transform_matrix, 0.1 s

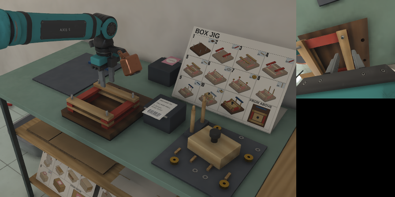R 642 -100 106, 0 0 -100, 99 -15 0, 39. Base. Camera -252 -759 730, 74 40 -54, 47 -88 -1
matrix: 0.154 0.988 0.000 0.642 0.988 -0.154 0.000 -0.100 -0.001 0.000 -1.000 0.106; gripper: 0.039
base: 0.000 0.000 0.000

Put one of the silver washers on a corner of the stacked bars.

matrix: 0.155 0.988 0.000 0.623 0.988 -0.155 -0.001 -0.145 -0.001 0.000 -1.000 0.136
